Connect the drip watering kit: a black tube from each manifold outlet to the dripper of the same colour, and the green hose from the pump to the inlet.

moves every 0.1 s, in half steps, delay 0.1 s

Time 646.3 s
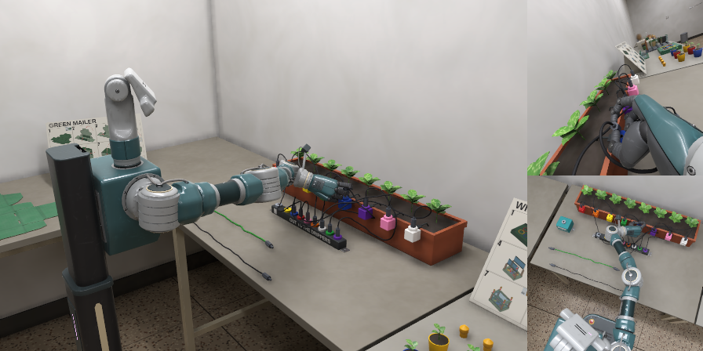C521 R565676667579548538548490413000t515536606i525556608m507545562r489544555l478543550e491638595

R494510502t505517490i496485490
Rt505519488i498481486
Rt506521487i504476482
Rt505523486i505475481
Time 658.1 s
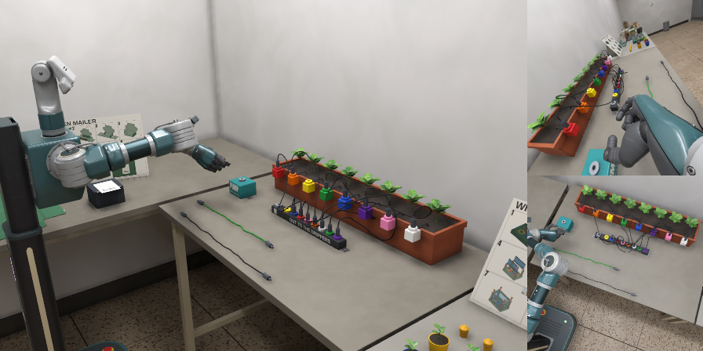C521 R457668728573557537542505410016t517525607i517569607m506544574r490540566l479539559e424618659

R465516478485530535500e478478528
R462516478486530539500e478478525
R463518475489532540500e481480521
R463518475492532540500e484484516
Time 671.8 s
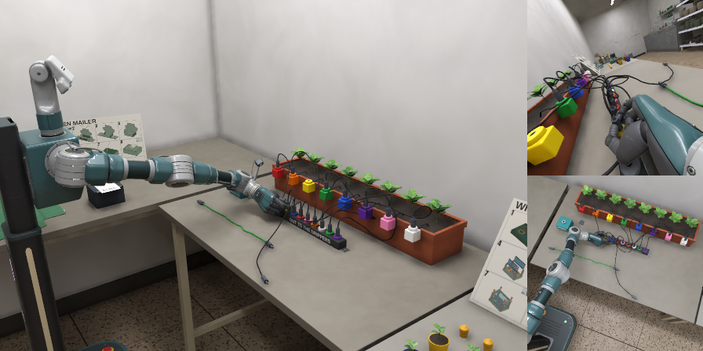C521 R516699689588548499506488401000t523541602i518562608m506545563r490544556l478542550e421650661

R493508500t496499502i501491495m500498507r500499504l502497504
R493500500t495490505i499502499m500499507r500497508l501498505
R493500500t495488505i499504499m500500506r500499505l501498507
Rt495489504i499505500m500500503
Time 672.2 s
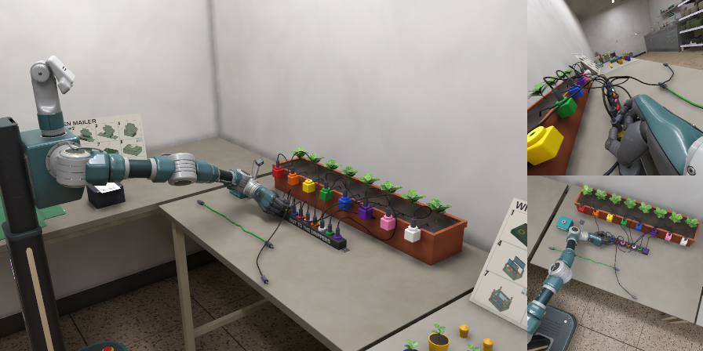C521 R516699688587550500507488401003t520535605i518562608m506543569r490541561l479540555e423647658

R493490500503500500500t498494501m500500502r500500502l500500504
R495484496506500501500i500502500m500500502r500500503
R497478495508500501500t500500499i500500499m500500503l500500501
R497476495510500500500t500501499i500499500
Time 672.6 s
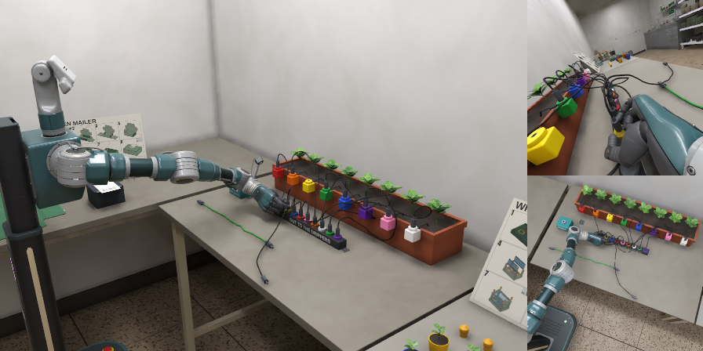C521 R515697689587550501507491401013t517527607i517567608m506543572r490541565l479539560e425645656

R497476495510500500500t501502499r500499501
R497478495510500500500
R498482497508500501500i500499500
R497484500507500503500
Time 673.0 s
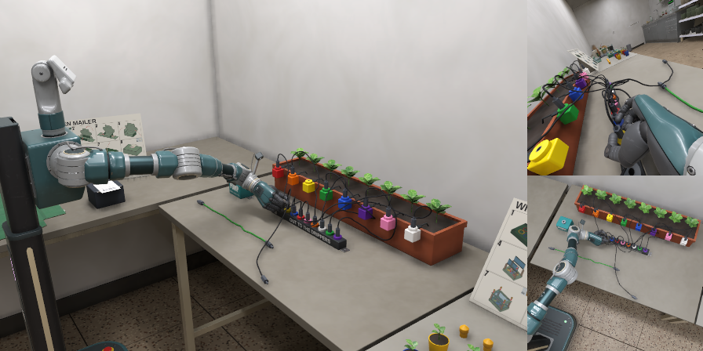C521 R515693688586550505507498400011t518528606i517566608m506543574r490540566l479539560e428639651

R496490498
hold
hold
hold
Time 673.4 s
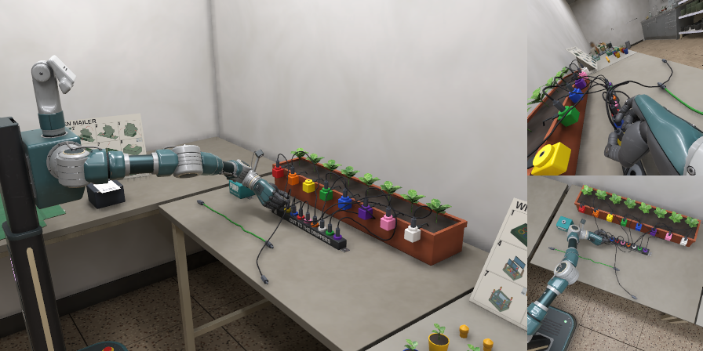C521 R515692687586551506507500400010t518529606i517565608m506543574r490540566l479539560e429637649

Rt500504500i501495500
R496496501
Ri501495500
Rt500502500i500496500
Rt500502500
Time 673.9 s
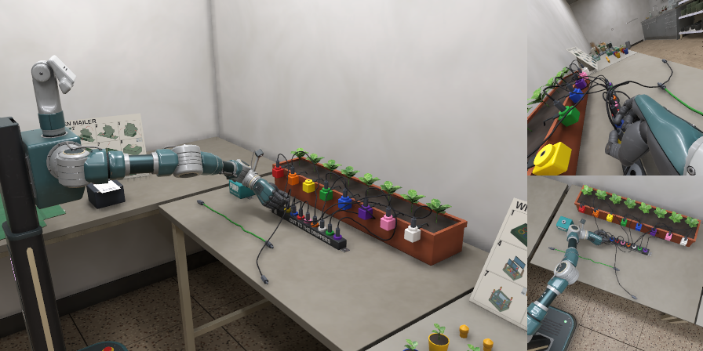C521 R515692687586551506507500400004t518533606i518560608m506543574r490540566l479539560e429637649

Rt500502500
R497502500t500501500
R496508501t500502498i501495498m500500499r500500499l500500499
R497514502t500501500i500499500m500501500r500501500
R498516504t500502499i500497499m500500499r500500499
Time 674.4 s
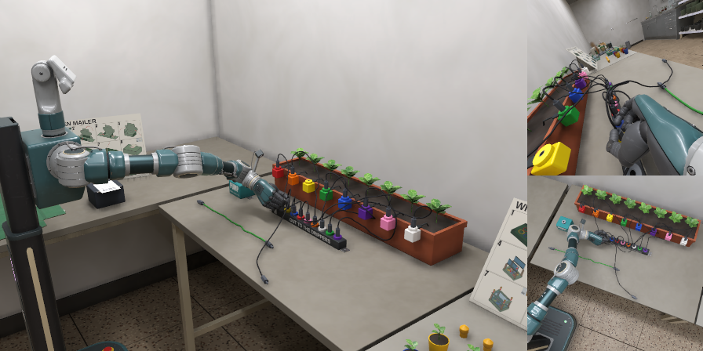C521 R515692687586551506507500400000t518535606i518557608m506543574r490540566l479539560e429637649

R497520502t499500501i499502501m500500501r500500501
R495528503t499500501i499503501
R496536505i499503502
R496542508i499504503
